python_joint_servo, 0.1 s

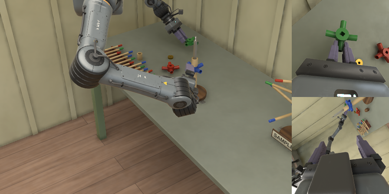R joints -35 72 7 105 -47 57 126, 308 -307 331, 11 98 -18, -33 -13 -93, 94. L joints 38 72 -108 81 20 13 -110, 387 462 80, 60 -38 -71, -52 -85 2, 17. Torso joints 538. Base. Camera 167 -1527 1156, 0 80 -59, 100 -2 -3
right.servo_j([-0.610, 1.262, 0.120, 1.834, -0.816, 0.992, 2.193])
right.gripper.move(0.094)
left.servo_j([0.668, 1.264, -1.890, 1.414, 0.357, 0.231, -1.923])
left.gripper.move(0.017)
torso.move(0.538)
base.move(0.000, 0.000, 0.000)

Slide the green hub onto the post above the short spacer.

right.servo_j([-0.609, 1.262, 0.119, 1.834, -0.816, 0.991, 2.194])
left.servo_j([0.810, 1.294, -1.912, 1.473, 0.175, 0.435, -2.102])
left.gripper.move(0.001)
